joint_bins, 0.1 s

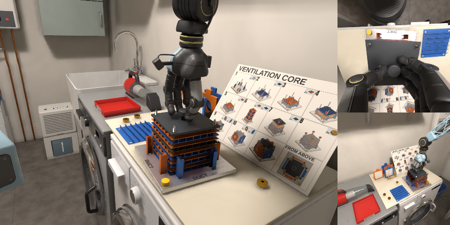R joints 50 23 36 120 -13 42 -72, 578 -168 183, 4 7 -100, 42 90 8, 33, tips 0 -29 176, 30 21 178, 0 27 179, -30 22 178. Torso joints 530. Base. Camera 92 -519 402, 71 60 -36, 65 -76 3

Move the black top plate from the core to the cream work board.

128 128 128 128 128 128 128 25 128 133 126 128 125 127 128 126 128 128 125 128 128 128 128 128
